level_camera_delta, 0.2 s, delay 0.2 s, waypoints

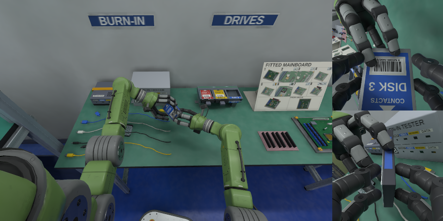R 57 567 456, -79 20 57, 59 48 65, 16, tips 19 -15 147, 18 17 147, -18 16 147, -18 -16 146. L 22 558 467, 85 50 -15, -52 83 -17, 57, tips 19 37 146, 18 -37 147, -18 -40 147, -18 41 147. Base. Camera 1573, 0 76 65, 100 0 0

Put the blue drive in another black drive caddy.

R501500500500500500514t500493499i500507500m500507500r500493501 L500499500500500500501t500500500i500500500m500517497r500481497 B500501501
